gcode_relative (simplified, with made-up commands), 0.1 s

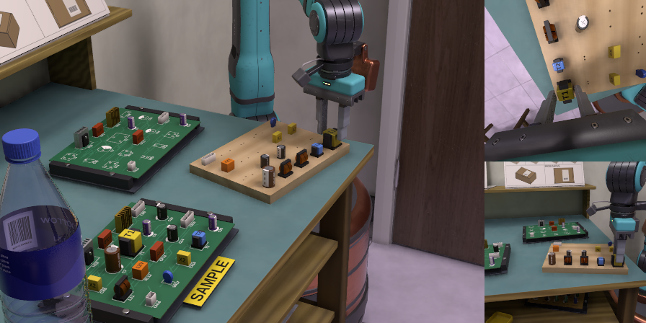R 389 416 896, 0 0 -100, -8 -100 0, 36. Camera 1655 1109 1582, -72 -52 -46, -58 82 -2

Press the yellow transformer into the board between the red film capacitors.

G91 G1 X-0.2 Y-0.2 Z-2.6
